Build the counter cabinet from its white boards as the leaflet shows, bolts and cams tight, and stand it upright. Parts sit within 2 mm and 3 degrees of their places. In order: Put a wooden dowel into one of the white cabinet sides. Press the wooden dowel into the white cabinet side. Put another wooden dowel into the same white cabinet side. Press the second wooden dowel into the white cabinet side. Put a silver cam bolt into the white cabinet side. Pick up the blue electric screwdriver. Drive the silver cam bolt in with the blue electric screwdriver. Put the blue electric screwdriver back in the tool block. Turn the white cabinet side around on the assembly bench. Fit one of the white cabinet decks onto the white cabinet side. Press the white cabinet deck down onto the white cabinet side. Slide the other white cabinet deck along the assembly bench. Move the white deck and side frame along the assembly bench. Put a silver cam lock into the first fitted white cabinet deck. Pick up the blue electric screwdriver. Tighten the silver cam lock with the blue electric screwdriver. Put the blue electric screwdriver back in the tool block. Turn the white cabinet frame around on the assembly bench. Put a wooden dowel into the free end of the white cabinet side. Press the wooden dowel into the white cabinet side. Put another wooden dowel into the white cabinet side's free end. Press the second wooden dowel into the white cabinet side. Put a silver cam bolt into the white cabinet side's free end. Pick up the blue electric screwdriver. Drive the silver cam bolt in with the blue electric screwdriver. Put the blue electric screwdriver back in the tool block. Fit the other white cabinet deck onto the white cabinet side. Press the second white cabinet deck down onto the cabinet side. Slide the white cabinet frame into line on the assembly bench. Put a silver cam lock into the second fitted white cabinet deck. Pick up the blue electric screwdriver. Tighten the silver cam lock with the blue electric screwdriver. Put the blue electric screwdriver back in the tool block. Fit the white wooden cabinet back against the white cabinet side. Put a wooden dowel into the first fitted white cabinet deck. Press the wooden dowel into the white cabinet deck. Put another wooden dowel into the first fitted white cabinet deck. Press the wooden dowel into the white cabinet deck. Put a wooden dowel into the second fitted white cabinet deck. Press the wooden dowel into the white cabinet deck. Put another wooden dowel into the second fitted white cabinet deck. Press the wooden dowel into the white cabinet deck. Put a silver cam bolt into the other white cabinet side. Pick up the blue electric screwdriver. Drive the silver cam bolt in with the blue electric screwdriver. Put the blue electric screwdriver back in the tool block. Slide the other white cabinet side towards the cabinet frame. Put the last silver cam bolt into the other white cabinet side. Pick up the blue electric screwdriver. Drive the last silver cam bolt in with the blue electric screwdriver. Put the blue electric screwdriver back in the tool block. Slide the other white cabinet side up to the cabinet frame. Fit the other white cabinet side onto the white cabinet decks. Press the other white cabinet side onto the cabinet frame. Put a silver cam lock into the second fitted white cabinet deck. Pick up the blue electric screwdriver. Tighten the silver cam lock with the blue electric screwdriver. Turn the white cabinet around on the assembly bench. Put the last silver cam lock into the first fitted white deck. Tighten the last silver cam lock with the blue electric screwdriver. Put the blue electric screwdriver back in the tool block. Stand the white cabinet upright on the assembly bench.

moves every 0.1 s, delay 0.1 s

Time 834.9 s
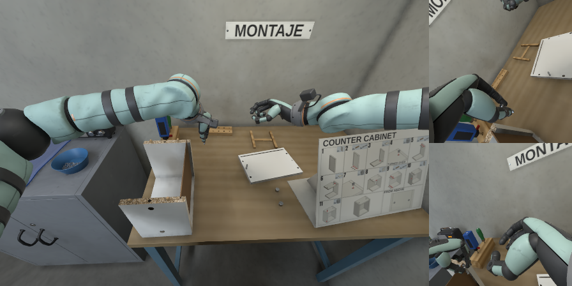C541 R527563360409542497497500600008t515525591i515554591m505537562e611517286 L493582359500600498468498405000t513468605i513452606m506463561e415542310 E499538

hold
R498498498
hold
B501499496
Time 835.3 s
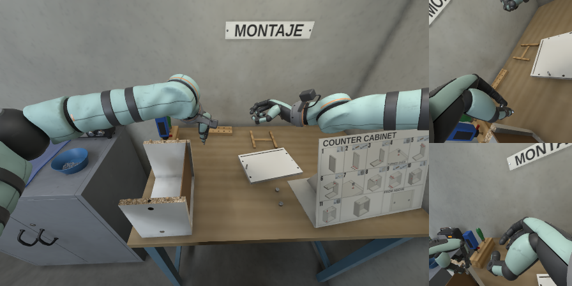C541 R526563360409542497497500600008t515525591i515554591m505537562e611517286 L493582359500600498468498405000t513468605i513452606m506463561e415542310 E499538

B505497486
B509494473
L502500501500501500500 B514491459
B518488447
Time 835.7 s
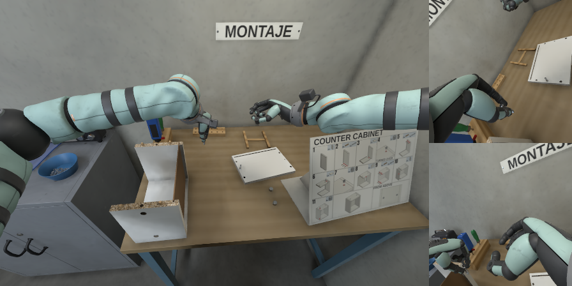C541 R527563361410543497497500600008t515525591i515554591m505537562e611517288 L493582359500600498468498405000t513468605i513452606m506463561e417542311 E499538

B521486437
B522484431
B523483428
B523483429
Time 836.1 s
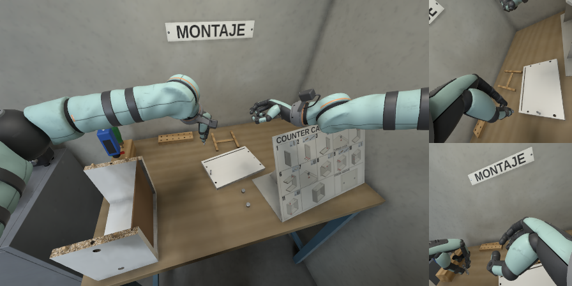C541 R527563360409542497497500600008t515525591i515554591m505537562e611517286 L493582359500600498468498405000t513468605i513452606m506463561e416542309 E499538

L500497497 B522484432
B520486439
B517489449
B513491461
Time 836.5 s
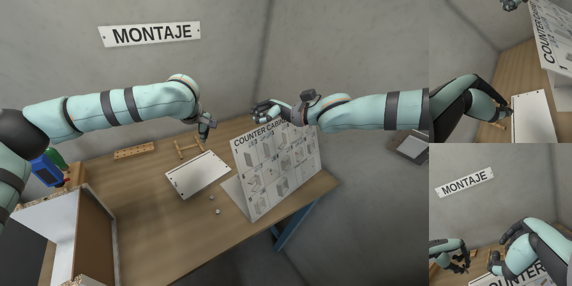C541 R526563360409542497497500600008t515525591i515554591m505537562e610517286 L492582359500600498468498405000t513468605i513452606m506463561e414542309 E499538

B509494474
B504498488
hold
hold
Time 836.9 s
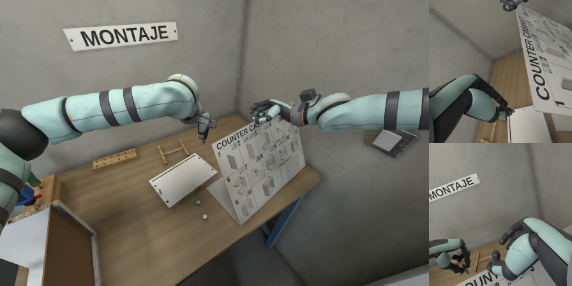C541 R526563360409542497497500600008t515525591i515554591m505537562e610517286 L492582358500600498468498405000t513468605i513452606m506463561e414542309 E499538

hold
hold
hold
hold
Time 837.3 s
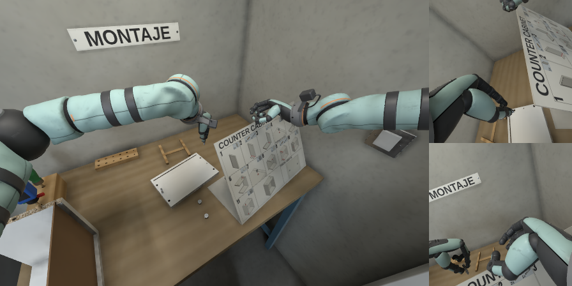C541 R526563360409542497497500600008t515525591i515554591m505537562e611517287 L493582359500600498468498405000t513468605i513452606m506463561e415542310 E499538

hold
hold
hold
L498485500499497498500
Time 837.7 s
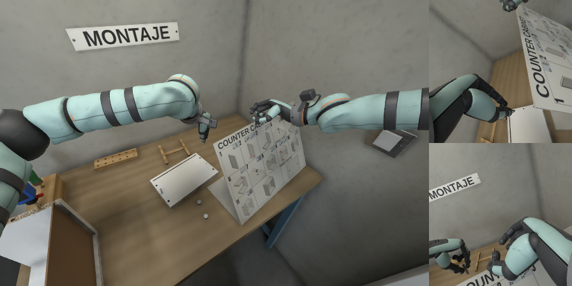C541 R526563360409542497497500600008t515525591i515554591m505537562e611517286 L493582359500600498468498405000t513468605i513452606m506463561e415542310 E499538

L498471502498494495500
L498458507496491492500
L496449513495489490500
L495447521494486487500
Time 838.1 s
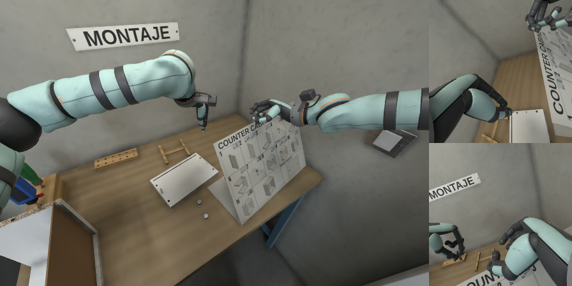C541 R526563360409542497497500600008t515525591i515554591m505537562e610517286 L492565362511599493480496402000t513468605i513452606m506463561e416533309 E499538

L493453528494485486500
L493468535494485487500
L493485540495487489500
L495512537498492494500
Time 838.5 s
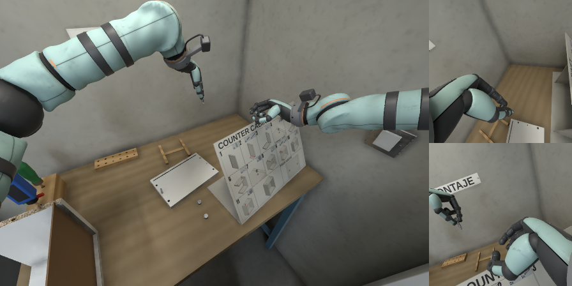C541 R526563360409542497497500600008t515525591i515554591m505537562e611517287 L490551378532594488499488401000t513468605i513452606m506463561e424529310 E499538

L497536530
L498550519503502503500
L500555509504505505500
L501556502505507507500
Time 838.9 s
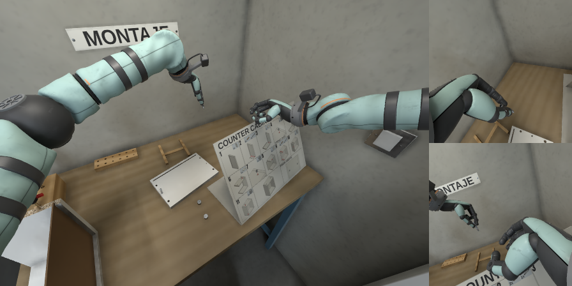C541 R526563360409542497497500600008t515525591i515554591m505537562e610517286 L490571387530595489499489401000t513468605i513452606m506463561e427540312 E499538

L502556499505508508500
L502556496505509508500
L503556494504510508500
L502555493504509508500
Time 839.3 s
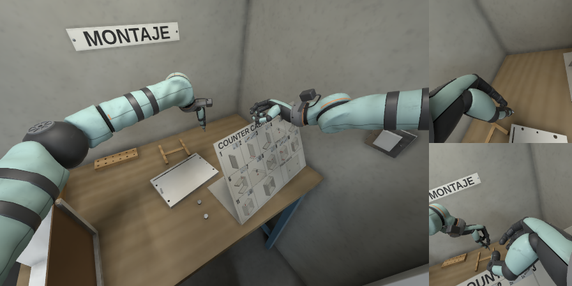C541 R526563360409542497497500600008t515525591i515554591m505537562e611517286 L491596387517598493486495401000t513468605i513452606m506463561e427553313 E499538

L502555492505509508500e504526498
L502554492505509508500e506525497
L502552492504509508500e508526496
L502544493503507506500e509523497
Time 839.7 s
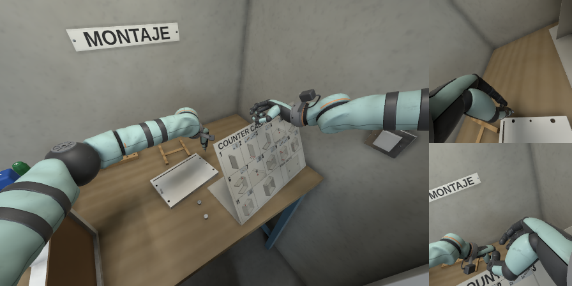C541 R526563360409542497497500600008t515525591i515554591m505537562e611517286 L491621384504600498473499404000t513468605i513452606m506463561e429565312 E499538

L501532495503505504500
L500516497502503502500
L499504498
hold
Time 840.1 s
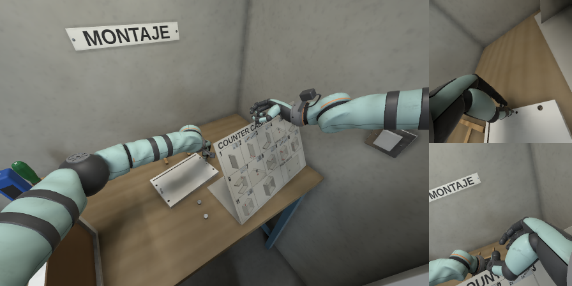C541 R526563360409542497497500600008t515525591i515554591m505537562e610517286 L492630383500600500468500405000t513468605i513452606m506463561e431569311 E499538

hold
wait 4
L500497499
hold
hold
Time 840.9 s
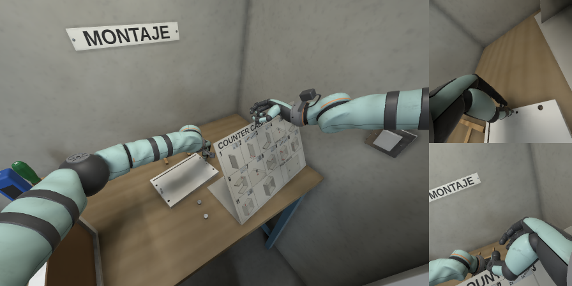C541 R526563360409542497497500600008t515525591i515554591m505537562e610517286 L492629383500600500468500405000t513468605i513452606m506463561e431569311 E499538

hold
L498502497503500498500
L498504496505500496500
L499503497
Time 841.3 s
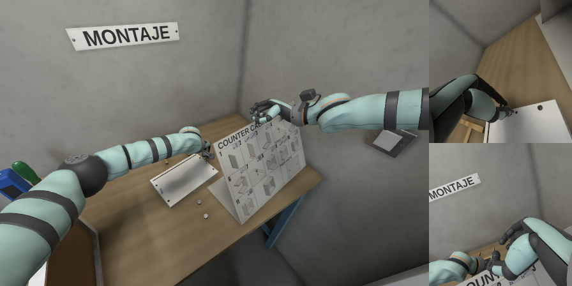C541 R526563360409542497497500600008t515525591i515554591m505537562e610517286 L492631383503600504468505405000t513468605i513452606m506463561e429571310 E499538

L499502498501500499500
L500501498
L500502498
L499501499
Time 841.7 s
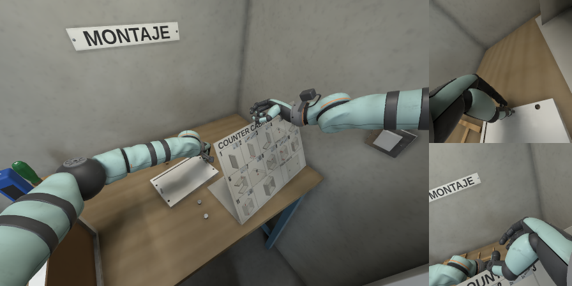C541 R526563360409542497497500600008t515525591i515554591m505537562e610517286 L492632383504600505468506405000t513468605i513452606m506463561e429572310 E499538

L499500499
hold
hold
Lt500499500
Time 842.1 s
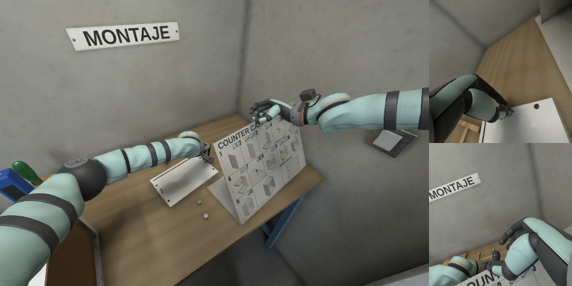C541 R526563360409542497497500600008t515525591i515554591m505537562e610517286 L492632383504600505468506405000t513468605i513452606m506463561e429572310 E499538

Lt500499500i500501500
Lt500501500i500499500
Li500498500
Lt500503500i500498500
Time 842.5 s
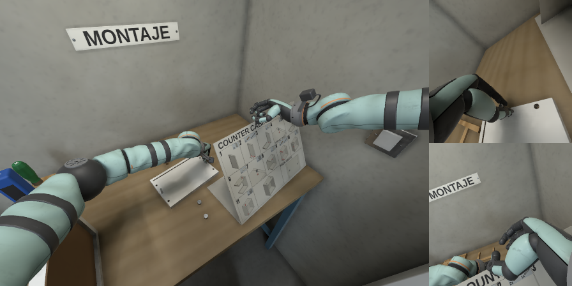C541 R526563360409542497497500600008t515525591i515554591m505537562e610517286 L492632383504600505468506405000t513469605i513451606m506463561e429572310 E499538

Lt500503500i499497500
Lt500506500i499495500
Lm500500501
Li500498500
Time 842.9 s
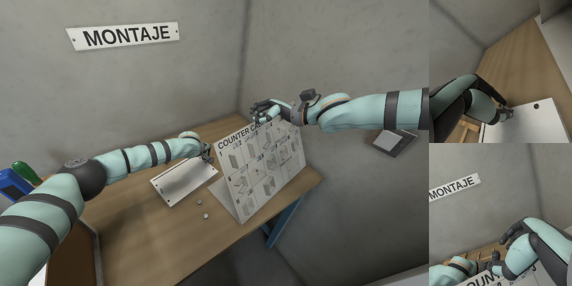C541 R526563360409542497497500600008t515525591i515554591m505537562e610517286 L492633383504600505468506405006t512473605i513447606m506463561e429572310 E499538

hold
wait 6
L498498499
L497498500
hold
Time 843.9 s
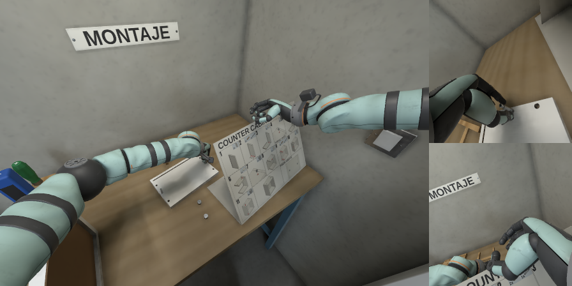C541 R526563360409542497497500600008t515525591i515554591m505537562e610517286 L491632383504600505468506405008t512475605i513446606m506463562e429572310 E499538

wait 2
Lt500497499i500503499
Lt501493498i501507498m500500499
Lt500496500i500504500m500500501
Lt500499500i500501500m499500500
Lt500498499i500502499m500500499
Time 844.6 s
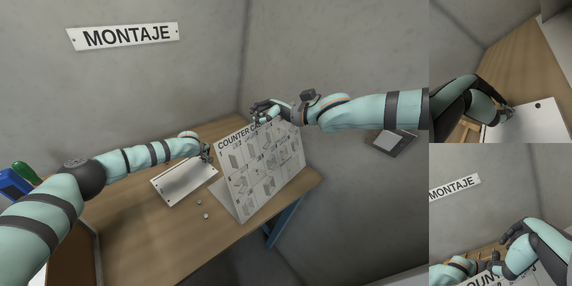C541 R526563360409542497497500600008t515525591i515554591m505537562e610517286 L491632383504600505468506405001t513470604i513451605m506463562e428572310 E499538

Lt500499500i500501500m499500500
Li500502500
Lt500497500i500503500m500500499
Lm500500497
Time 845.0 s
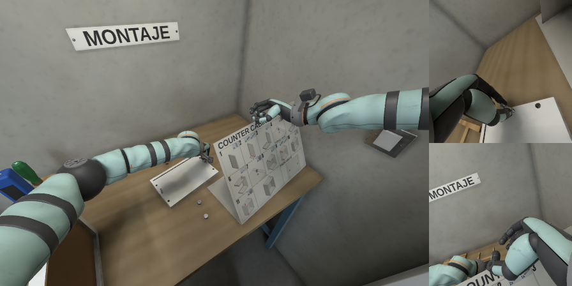C541 R526563360409542497497500600008t515525591i515554591m505537562e610517286 L491632383504600505468506405000t513470604i513452605m505463562e429572310 E499538

Lt500496499i500504499
Lm500500497
Lm500500497
Li501504499
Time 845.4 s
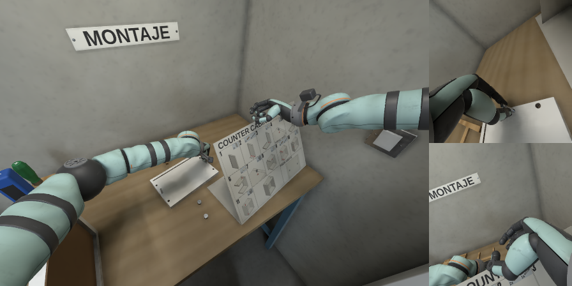C541 R526563360409542497497500600008t515525591i515554591m505537562e610517286 L491632383504600505468506405000t513469604i514453605m505463559e429572310 E499538

hold
hold
L500499499499500501500
L500499499499501502500
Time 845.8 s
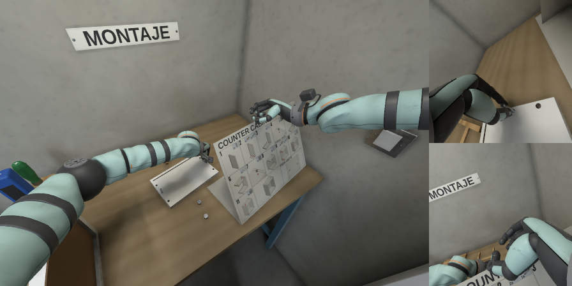C541 R526563360409542497497500600008t515525591i515554591m505537562e610517286 L491632383503600504468505405000t513469604i514454605m505463557e429572310 E499538

L500499499499507502500i500503499
L500499499500513501500i500502499
L499499499500516500500m500500501
L498499499499518499500t501497499
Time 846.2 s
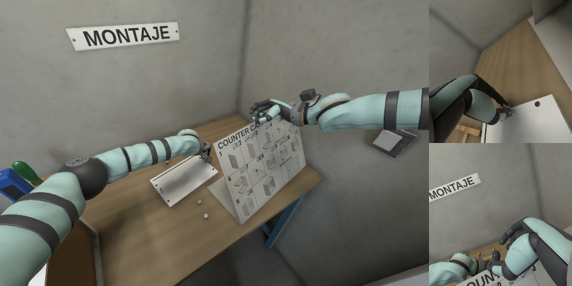C541 R526563360409542497497500600008t515525591i515554591m505537562e610517286 L491633383502600503456504410000t513469604i514454605m505463557e429571310 E499538

L499499499500518499500i501503499
L499498499500518500500t501497499
L499498499500519500500i500504499m500500499
L500499498500518500500t500497499i500504499
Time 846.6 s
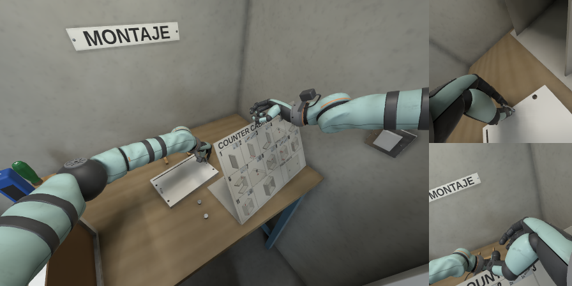C541 R526563360409542497497500600008t515525591i515554591m505537562e611517286 L491632383503600502433503426000t514469604i514453605m505463558e430573310 E499538

L500499498501511500500
hold
hold
Li501502499
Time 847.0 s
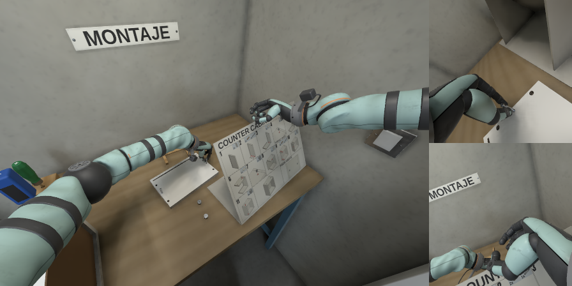C541 R526563360409542497497500600008t515525591i515554591m505537562e610517286 L492633383503600502424504435000t514469604i514454605m505463557e431574310 E499538

Lt500499500i500501500
Lt500501500i500499500
Lt500502500
Lt500502500i500498500
Lt500503500i499497500
Lt500505500i499494500m500500501
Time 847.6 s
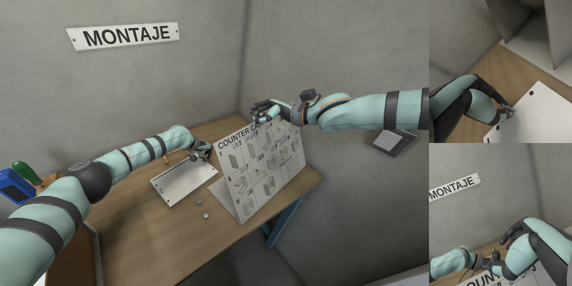C541 R526563360409542497497500600008t515525591i515554591m505537562e610517286 L492633383503600502424504435001t513471604i514452605m505463557e431574310 E499538

Lt500504500i499494500m500500502
hold
Lm500500502
L499497498m500500502
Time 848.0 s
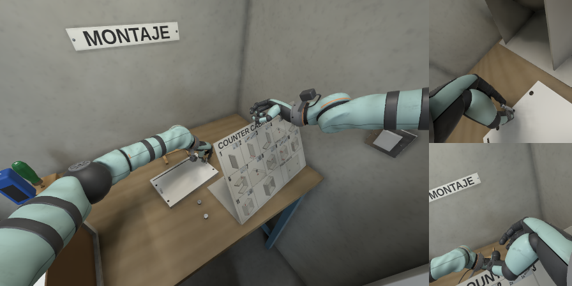C541 R526563360409542497497500600008t515525591i515554591m505537562e611517286 L492633383503600502424504435008t513475604i513447605m505463559e431574310 E499538

L499494498i500499500
L499490499t499501500m500500502
L499487499
L499486498
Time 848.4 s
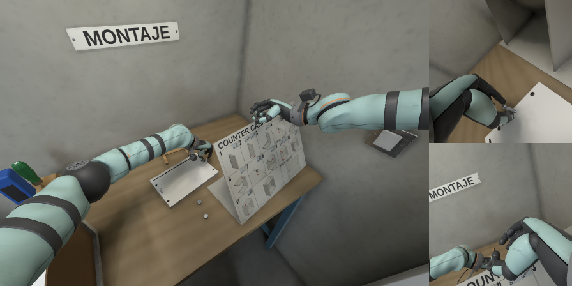C541 R526563360409542497497500600008t515525591i515554591m505537562e611517286 L492630383503600502424504435009t513476604i513446605m505463561e430572310 E499538

L499491498m500500501
hold
hold
Lm500500501
hold
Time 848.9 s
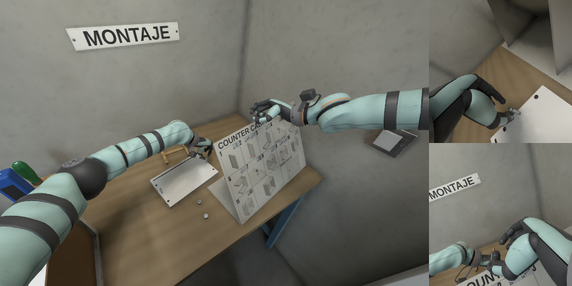C541 R526563360409542497497500600008t515525591i515554591m505537562e610517286 L491628383503600502424504435009t512476604i513445605m505463562e429571310 E499538

E508499
E531497
E564493
E596490
E619487
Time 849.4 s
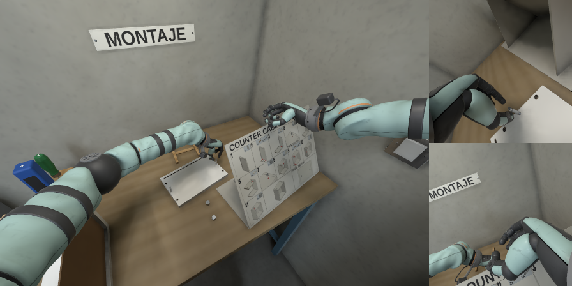C540 R547563354410542512513500599008t515525591i515554591m505537562e618517267 L516628382503600501414504448009t512476604i513445605m505463562e442572320 E508537

E627486
E619487
E595489
E560493
